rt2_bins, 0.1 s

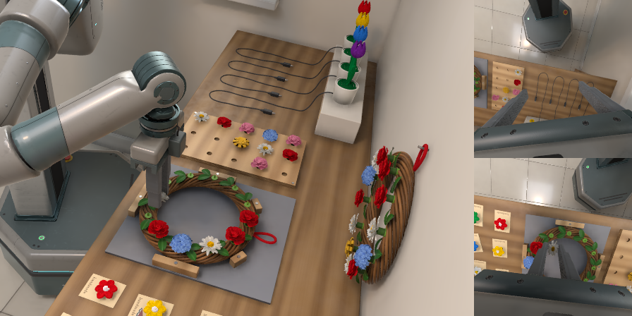R 318 -579 91, 0 1 -100, 34 94 1, 27. L 441 -11 313, 0 0 -100, 0 100 0, 128. Camera 346 -1194 728, 14 75 -65, 99 -8 12

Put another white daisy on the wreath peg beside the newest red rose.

0 128 128 128 128 128 128 208 128 128 128 128 128 128 0
